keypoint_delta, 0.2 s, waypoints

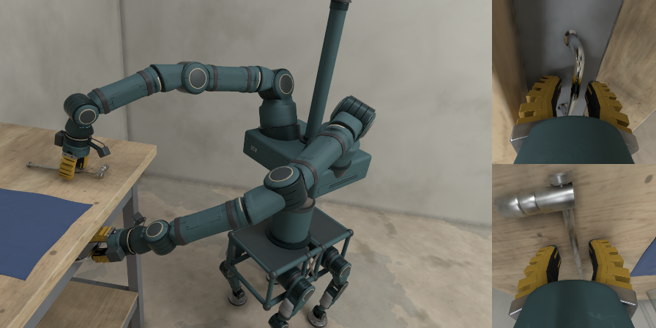R -446 560 900, -24 97 3, -12 0 -99, 44. L -335 679 720, -93 34 12, 34 94 -4, 38. Camera 1474, 5 48 88, 99 -10 0

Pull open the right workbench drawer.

R498508501498500490501500510 L499501499488465502513536499
